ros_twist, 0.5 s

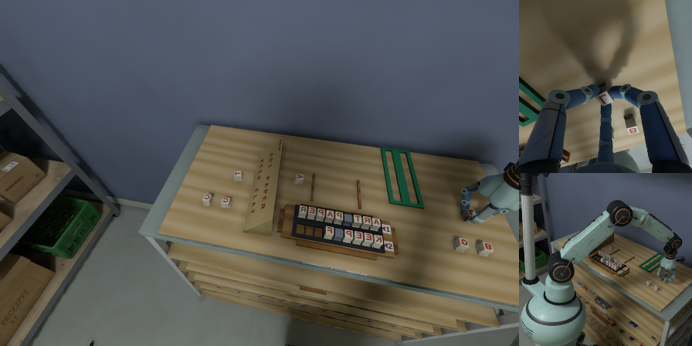R 485 -288 901, 0 0 -100, -86 -51 0, 19, tips 0 -19 146, 13 7 145, -16 11 146. Base. Camera 49 225 1489, 61 12 -78, 20 -98 0

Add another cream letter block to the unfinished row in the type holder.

twist: {linear: {x: -0.053, y: 0.166, z: 0.115}, angular: {x: -0.01, y: 0.00, z: 1.12}}
gripper: {position: 0.004}
thumb: {thumb_x: 0.000, thumb_y: 0.000, thumb_z: 0.000}
index: {index_x: -0.003, index_y: -0.001, index_z: -0.001}
middle: {middle_x: 0.001, middle_y: -0.002, middle_z: -0.001}
cmd_vel: {linear: {x: 0.000, y: 0.000}, angular: {z: 0.000}}
